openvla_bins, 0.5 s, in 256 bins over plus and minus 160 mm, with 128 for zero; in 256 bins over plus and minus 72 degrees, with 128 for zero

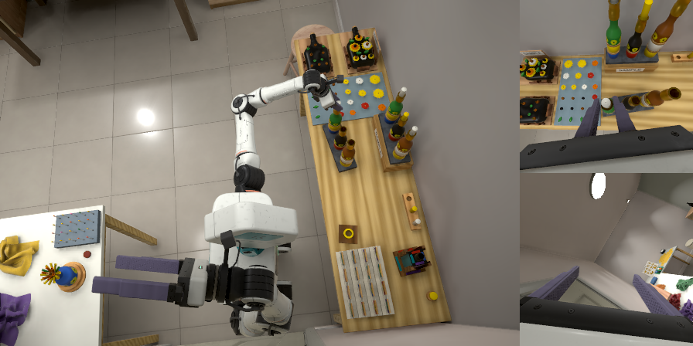R -260 176 682, -99 -13 -11, -10 -3 99, 128. L 322 -284 1593, 52 18 83, 24 91 -35, 31. Base. Camera 1694, -10 -33 -94

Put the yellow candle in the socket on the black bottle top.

128 128 128 128 128 128 255 127 116 79 128 128 128 61 128 128 128
